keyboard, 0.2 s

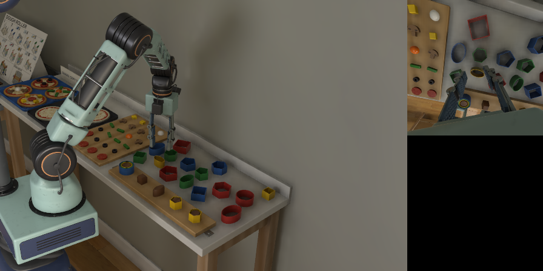R -106 887 1553, -1 100 0, 95 1 -30, 49. Base. Camera 968, 2 48 88, 100 -5 0

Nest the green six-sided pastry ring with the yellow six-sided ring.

> d23 f8 w19 q1
